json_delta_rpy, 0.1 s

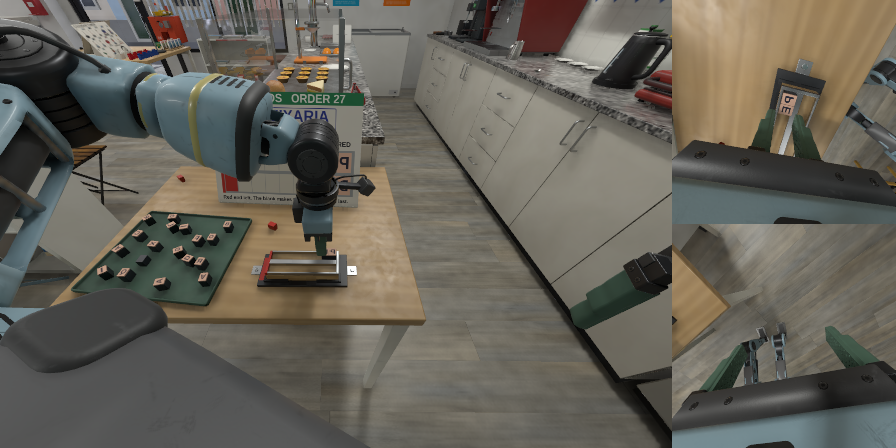R 400 -220 214, 0 0 -100, 0 -100 0, 110. L 473 183 77, 1 0 -100, -91 -41 -1, 25. Base. Camera 211 33 439, 64 29 -71, 41 -91 0

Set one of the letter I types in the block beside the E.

{"left": {"position": {"x": -2.4, "y": 16.0, "z": 0.1}, "rotation": {"roll": -0.1, "pitch": 0.2, "yaw": 4.6}}}
